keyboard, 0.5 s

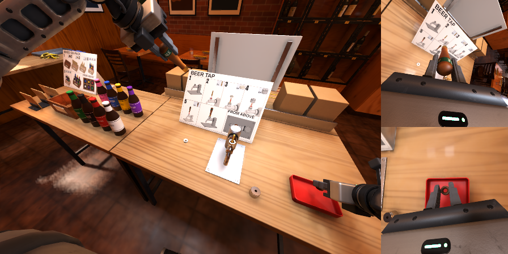R 441 426 187, 14 79 60, 98 0 -22, 21. L -65 90 441, 50 67 55, 86 -47 -22, 30. Base. Camera 495, 0 67 75, 100 0 0

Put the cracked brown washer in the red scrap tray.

R> f19 w1 x9 L> x30
